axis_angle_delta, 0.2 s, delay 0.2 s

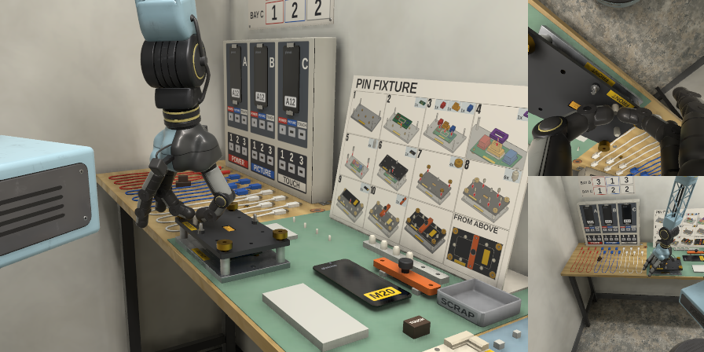R 554 81 62, 19 4 -98, -13 99 2, 4, tips 0 -15 159, 30 95 176, 0 12 161, -30 95 176. Base. Camera -136 -481 350, 83 51 -23, 52 -85 0

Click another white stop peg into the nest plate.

position: 0.0 0.0 -1.1; rotation: -0.08 0.87 0.48 0.1; gripper: 0.0; thumb: 0.0 1.6 -1.0; index: 0.0 0.0 0.0; middle: 0.0 -2.4 -1.6; ring: 0.0 0.0 0.0
